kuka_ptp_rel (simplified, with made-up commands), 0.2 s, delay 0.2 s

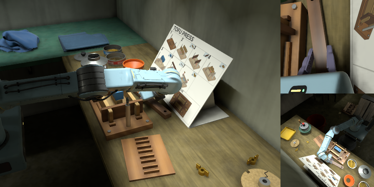R joints 23 78 49 49 -31 87 53, 727 53 23, -13 68 -72, 98 19 0, 33. Torso joints 505. Camera 310 -851 669, 32 78 -54, 92 -38 0

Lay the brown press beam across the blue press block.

PTP_REL {A1 0.51, A2 -4.00, A3 -0.02, A4 1.19, A5 0.80, A6 2.46, A7 0.58}
GRIP(0.0)
